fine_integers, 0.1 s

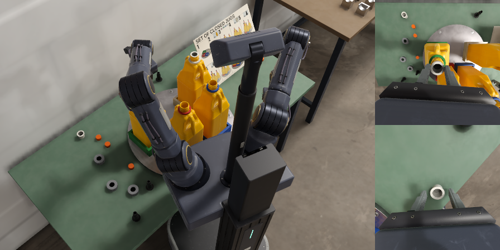R 347 -456 22, 0 0 -100, -52 -85 0, 56. L 436 175 395, 12 3 -99, 26 -97 0, 36. Base. Camera -622 457 1620, 53 -24 -81, -42 -91 0
34729,-45589,2161,30248,-8466,3,5571,43601,17466,39452,-30930,-4082,-1883,3600,0,0,0

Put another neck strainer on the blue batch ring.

34737,-45586,2171,30249,-8466,-3,1571,43570,17451,39155,-30933,-4077,-1882,0,0,4,0
